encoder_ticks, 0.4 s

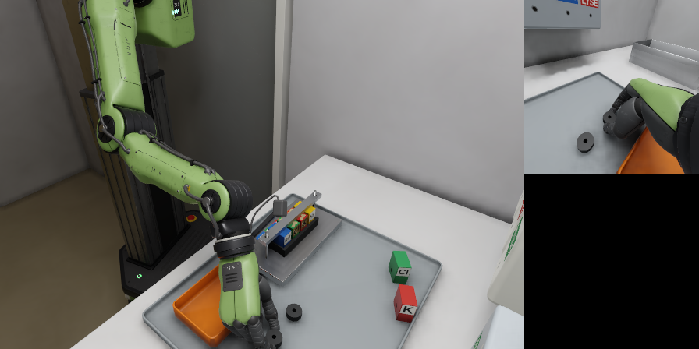R joints 25 33 61 -54 82, 604 -533 22, 44 6 -90, 19 -98 2, 10, tips 14 30 124, 15 66 125, 7 45 63, -10 43 56. Torso joints 716. Camera 712 -829 537, -33 76 -56, 92 39 0
2331,2425,2743,1434,2985,10,14,30,124,15,66,125,7,45,63,-10,43,56,716

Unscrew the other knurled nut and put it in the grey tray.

2328,2427,2747,1434,2987,0,16,38,122,17,57,123,7,45,63,-10,43,56,716
